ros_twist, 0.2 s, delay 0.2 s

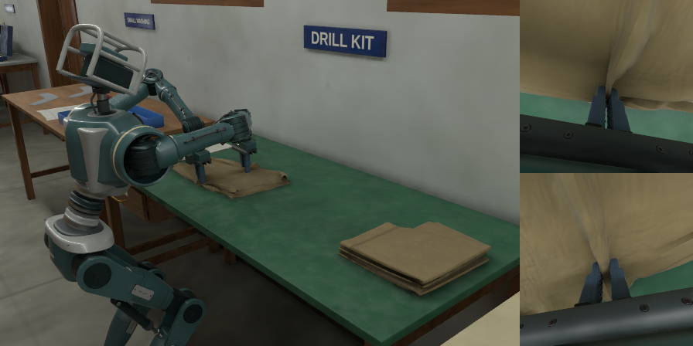R 553 -9 818, 5 0 -100, 5 100 1, 12. L 359 3 820, 8 0 -100, -1 -100 0, 5. Base. Camera -539 -1602 1519, 55 76 -35, 80 -60 -4

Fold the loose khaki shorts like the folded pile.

right_twist: {linear: {x: 0.000, y: 0.001, z: 0.030}, angular: {x: 0.00, y: 0.00, z: 0.00}}
right_gripper: {position: 0.006}
left_twist: {linear: {x: -0.001, y: 0.000, z: 0.028}, angular: {x: 0.00, y: 0.00, z: 0.00}}
left_gripper: {position: 0.000}
cmd_vel: {linear: {x: 0.000, y: 0.000}, angular: {z: 0.00}}
